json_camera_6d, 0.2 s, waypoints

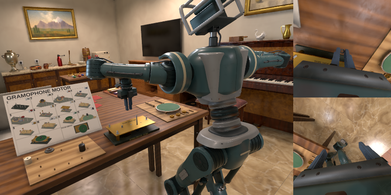R 540 -104 1288, 6 96 28, 99 -2 -15, 101. L -110 64 1149, 6 95 29, 80 -22 55, 14. Base. Camera 1272, -6 -96 -28
{"right": {"position": [0.540, -0.104, 1.288], "rotation": [0.140, -0.283, 0.949, 0.988, -0.021, -0.152], "gripper": 0.101}, "left": {"position": [-0.110, 0.064, 1.149], "rotation": [-0.592, -0.201, 0.781, 0.804, -0.220, 0.552], "gripper": 0.014}, "base": [0.000, 0.000, 0.000]}

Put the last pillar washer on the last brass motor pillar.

{"right": {"position": [0.540, -0.104, 1.288], "rotation": [0.139, -0.283, 0.949, 0.988, -0.021, -0.152], "gripper": 0.101}, "left": {"position": [-0.137, 0.074, 1.104], "rotation": [-0.632, -0.181, 0.753, 0.772, -0.222, 0.595], "gripper": 0.012}, "base": [0.000, 0.000, -0.001]}
